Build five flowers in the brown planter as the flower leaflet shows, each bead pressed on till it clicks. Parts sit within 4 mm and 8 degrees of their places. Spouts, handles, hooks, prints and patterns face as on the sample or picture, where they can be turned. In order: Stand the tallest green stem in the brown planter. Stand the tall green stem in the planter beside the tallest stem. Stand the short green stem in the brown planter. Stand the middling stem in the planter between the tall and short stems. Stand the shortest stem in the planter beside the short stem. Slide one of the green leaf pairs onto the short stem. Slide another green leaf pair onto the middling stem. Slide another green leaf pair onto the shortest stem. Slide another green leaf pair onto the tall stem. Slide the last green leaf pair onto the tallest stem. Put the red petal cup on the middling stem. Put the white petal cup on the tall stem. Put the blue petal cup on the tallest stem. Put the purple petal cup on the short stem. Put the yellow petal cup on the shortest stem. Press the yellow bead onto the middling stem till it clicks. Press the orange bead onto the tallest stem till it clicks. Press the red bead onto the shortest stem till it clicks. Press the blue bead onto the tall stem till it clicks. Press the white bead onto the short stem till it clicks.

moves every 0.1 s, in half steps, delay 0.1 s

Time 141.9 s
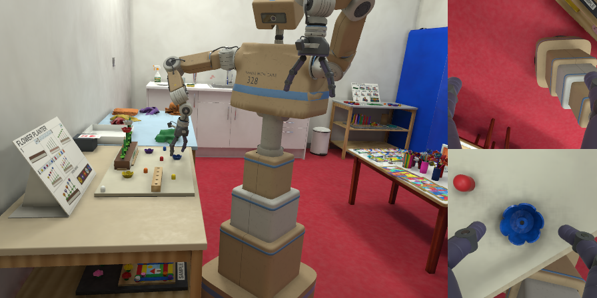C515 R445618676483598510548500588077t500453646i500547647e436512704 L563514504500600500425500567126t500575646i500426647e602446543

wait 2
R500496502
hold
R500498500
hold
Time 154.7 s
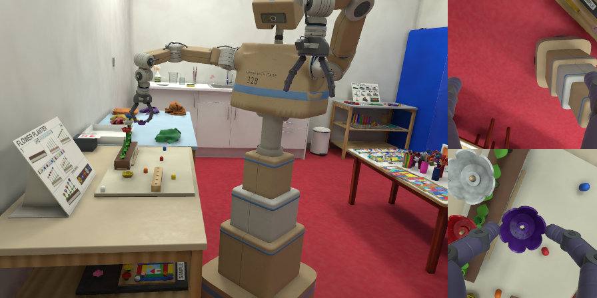C515 R394578676489598516583500556047t500468646i500532647e434491702 L563514504500600500425500567126t500575646i500426647e602446543

R459502393500458500500
R461518400500460502500t500500499
R470532422500470502500
R480538448500480502500
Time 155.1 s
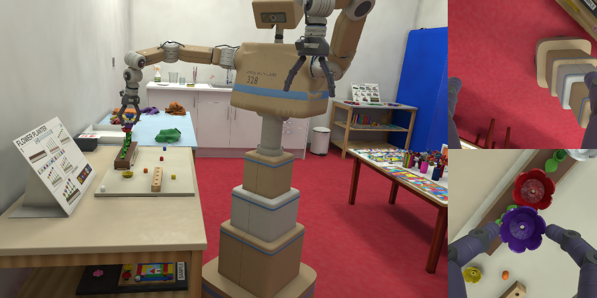C515 R385582655486598513564499577048t500468646i500532647e433494679 L563514504500600500425500567126t500575646i500426647e603445543

R490530475500488502500
R498520491
Rt500501500i500498499
Rt500502500
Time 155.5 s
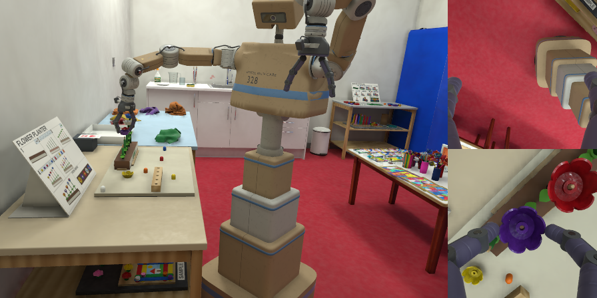C515 R383587651484598512560500580048t500467645i500532647e434498674 L563514504500600500425500567126t500575646i500426647e603445543

hold
hold
R504498501
R504500501t500501500
R506504501i500499500
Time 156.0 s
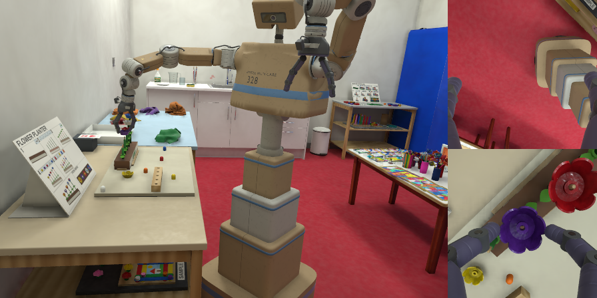C515 R383587651484598512560500580047t500468646i500531646e434498674 L563514504500600500425500567126t500575646i500426647e603445543

R505506503
R503506503
R503506503
R506506501
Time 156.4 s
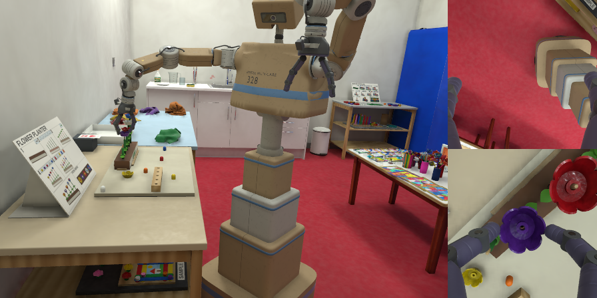C515 R383589651484598512560500580047t500468646i500532646e434499673 L563514504500600500425500567126t500575646i500426647e603445543

R506506501t500500501
R504508501
R504510501
R504508501t500500499
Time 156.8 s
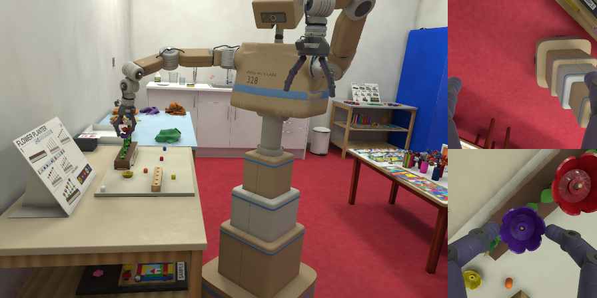C515 R383591651484598512560500580047t500468646i500531646e434500673 L563514504500600500425500567126t500575646i500426647e603445543

R503504503t500501499
hold
hold
hold
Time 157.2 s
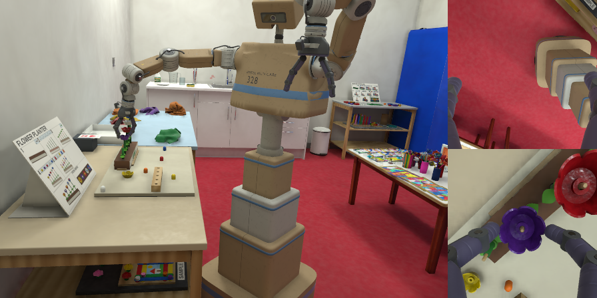C515 R383593651484598512560500580047t500468646i500531646e434502672 L563514504500600500425500567126t500575646i500426647e603445543

hold
hold
R506496501
hold
R505496503
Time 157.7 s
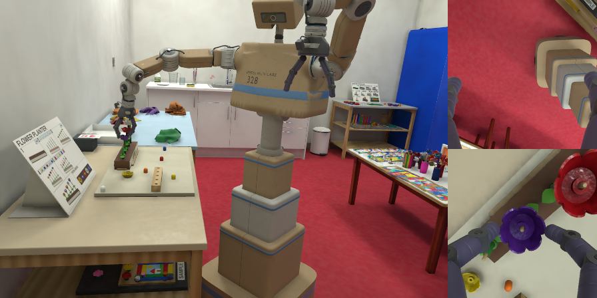C515 R384593651484598512560500580047t500468646i500531646e434501673 L563514504500600500425500567126t500575646i500426647e603445543

hold
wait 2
Rt500497500i500503500
Rt500490501i500510501
Rt500486500i500515500
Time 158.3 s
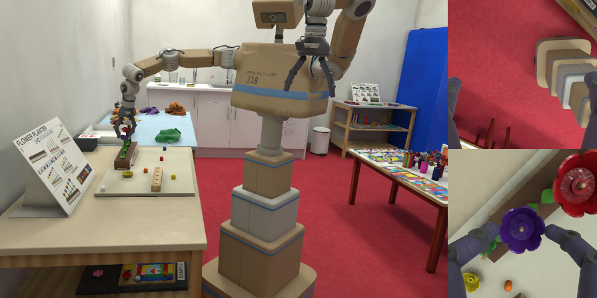C515 R384593651484598512560500580047t500467646i500532646e434501673 L563514504500600500425500567126t500575646i500426647e603445543

Rt500488500i500513500
hold
hold
hold
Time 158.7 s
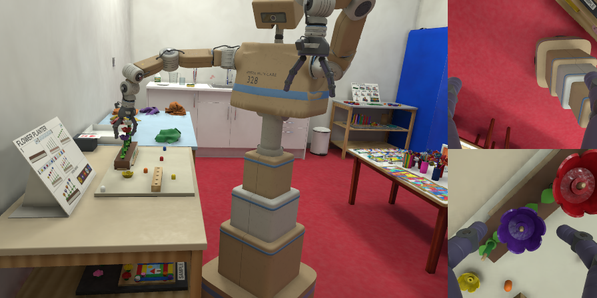C515 R384593651484598512560500580077t500453646i500547647e434501673 L563514504500600500425500567126t500575646i500426647e603445543

hold
R504494501
hold
R506490500498504500500
R512486495499508498500
R521484483495522495500
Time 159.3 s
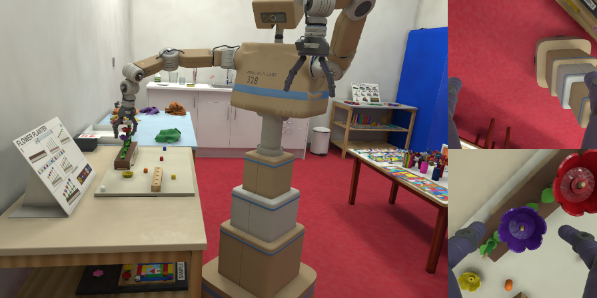C515 R384592651484598512561500579077t500453646i500547647e434501673 L563514504500600500425500567126t500575646i500426647e603445543

R531486468490536491500
R540494456486550488500
R545504445483560487500
R544512441480564489500
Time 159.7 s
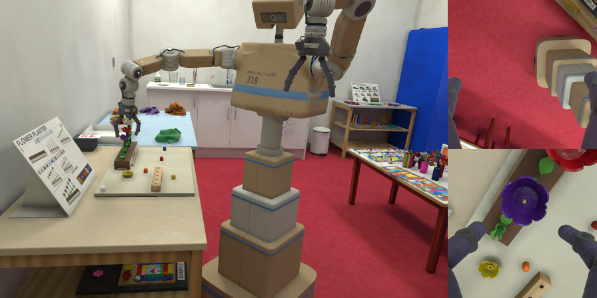C515 R389590644493599508579501561077t500453646i500547647e436502668 L563514504500600500425500567126t500575646i500426647e603445543

R542516440480564491500
R536526439479564493500
R529536435476564496500
R523546432475566500500
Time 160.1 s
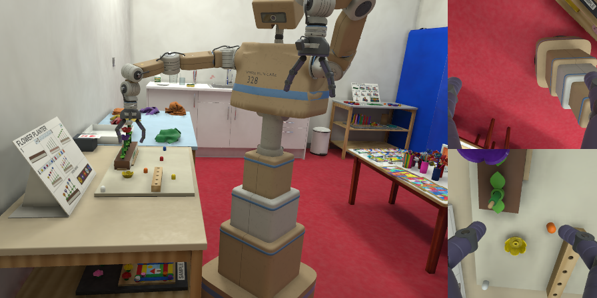C515 R397595630501600494599500516077t500453646i500547647e437507665 L563514504500600500425500567126t500575646i500426647e603445543

R519554433477566502500
R513558429476564506500
R507556430477560509500
R504552441482552508500
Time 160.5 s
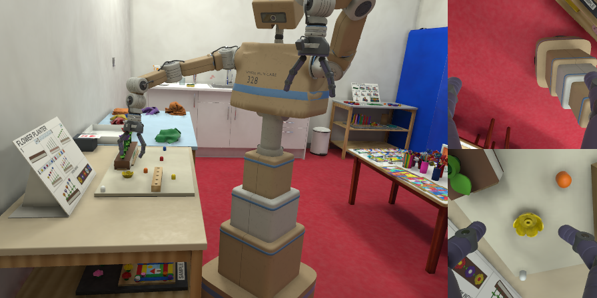C515 R401607614492597478595500467077t500453646i500547647e439517667 L563514504500600500425500567126t500575646i500426647e603445543

R502544457485540509500
R502528476492522506500
R502516490497510503500
hold
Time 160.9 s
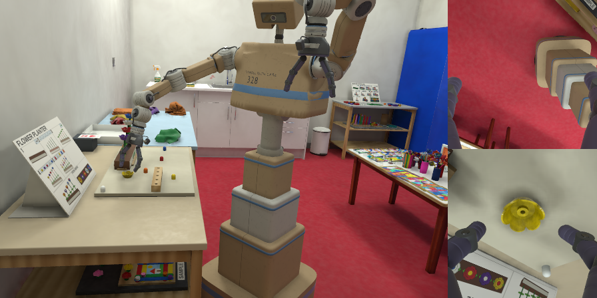C515 R401617603481594473580499441077t500453646i500547647e444526662 L563514504500600500425500567126t500575646i500426647e603445543

hold
R501496502500500502500
hold
Rt500507500i500494500
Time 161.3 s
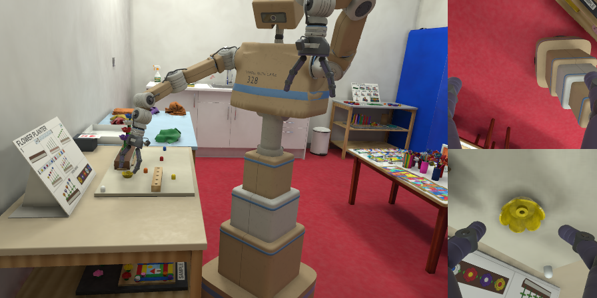C515 R400618603479594473579500439077t500453646i500547647e444526661 L563514504500600500425500567126t500575646i500426647e603445543

R503500505t500513500i500488500
R503506505i500488500
R503512503t500501500i500498500
R506516501t500502500i500496500
